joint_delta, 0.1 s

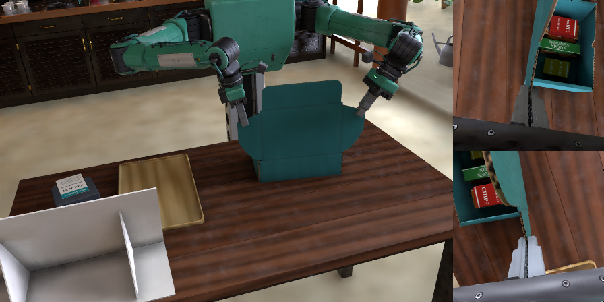R joints 92 36 -83 85 98 -87 -36, 670 -162 219, 2 23 -97, 100 -10 0, 2. L joints 81 37 -71 73 108 -85 -60, 704 177 213, -6 -54 -84, -99 10 0, 2. Torso joints 585. Base. Camera 1793 -384 749, -87 13 -48, 18 98 -7

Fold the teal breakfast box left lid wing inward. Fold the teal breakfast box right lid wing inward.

R501502499508494504515499 L498507501511497510511498 B500500500
